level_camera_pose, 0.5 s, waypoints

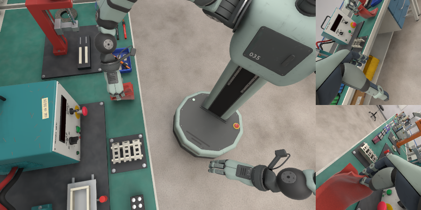R -122 637 331, 1 100 0, 17 0 -99, 0, tips 12 32 104, 21 42 105, 5 42 106, -8 36 47. L 248 640 58, -1 100 1, 94 1 -35, 81, tips 13 10 103, 18 -89 104, 3 -89 105, -11 -90 102. Camera 760, 3 91 41, 100 -3 0
R469659333501600500517500401000t500500500i500500500m500500500r500500500 L562660264499600501594501465081t500500500i500500500m500500500r500500500

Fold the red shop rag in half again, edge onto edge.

R473676314501600499516499401000t506538477i492480489m498481487r500499500
